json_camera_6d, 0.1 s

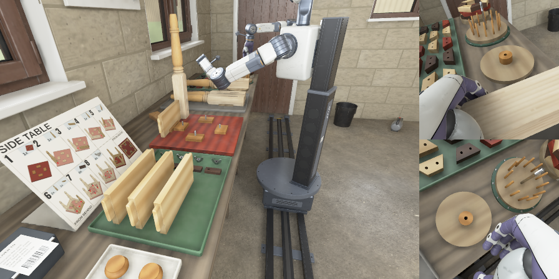R 287 -611 1720, 5 100 -8, -13 8 99, 33, tips 15 23 124, 21 71 126, 4 71 125, -13 71 122, -28 73 109. L 77 -423 1655, 44 83 34, -23 47 -85, 54, tips 15 -11 125, 20 -80 125, 4 -81 126, -13 -81 122, -28 -78 109. Base. Camera 1284, -3 -88 -47
{"right": {"position": [0.287, -0.611, 1.720], "rotation": [-0.990, 0.043, -0.132, -0.128, 0.083, 0.988], "gripper": 0.033, "thumb": [0.015, 0.023, 0.124], "index": [0.021, 0.071, 0.126], "middle": [0.004, 0.071, 0.125], "ring": [-0.013, 0.071, 0.122], "little": [-0.028, 0.073, 0.109]}, "left": {"position": [0.077, -0.423, 1.655], "rotation": [0.867, -0.302, -0.397, -0.227, 0.470, -0.853], "gripper": 0.054, "thumb": [0.015, -0.011, 0.125], "index": [0.020, -0.080, 0.125], "middle": [0.004, -0.081, 0.126], "ring": [-0.013, -0.081, 0.122], "little": [-0.028, -0.078, 0.109]}, "base": [0.000, 0.000, 0.000]}

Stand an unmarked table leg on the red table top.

{"right": {"position": [0.288, -0.611, 1.719], "rotation": [-0.990, 0.042, -0.132, -0.128, 0.082, 0.988], "gripper": 0.033, "thumb": [0.015, 0.023, 0.124], "index": [0.021, 0.071, 0.126], "middle": [0.004, 0.071, 0.125], "ring": [-0.013, 0.071, 0.122], "little": [-0.028, 0.073, 0.109]}, "left": {"position": [0.074, -0.447, 1.624], "rotation": [0.877, -0.202, -0.435, -0.294, 0.492, -0.820], "gripper": 0.039, "thumb": [0.016, -0.046, 0.116], "index": [0.021, -0.063, 0.122], "middle": [0.004, -0.069, 0.123], "ring": [-0.013, -0.076, 0.121], "little": [-0.028, -0.078, 0.109]}, "base": [0.000, 0.000, 0.000]}
